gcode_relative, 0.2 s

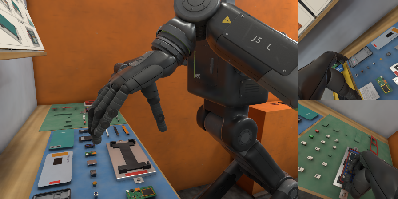R 401 -413 32, -8 22 -97, 100 -4 -9, 3, tips 18 34 106, 18 60 107, 7 43 74, -10 40 64, -21 39 59. L 431 317 187, 0 0 -100, -100 0 0, 96, tips 15 12 123, 21 -106 124, 4 -106 125, -13 -107 122, -28 -104 102. Base. Camera 503 635 316, -30 -93 -23, -95 30 3

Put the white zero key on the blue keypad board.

T1 G91 G1 X19.4 Y17.4 Z7.3 A-2.8 B-2.2 C0.5 S3.7
T1 M100 (ring) 0.1 -0.2 0.9
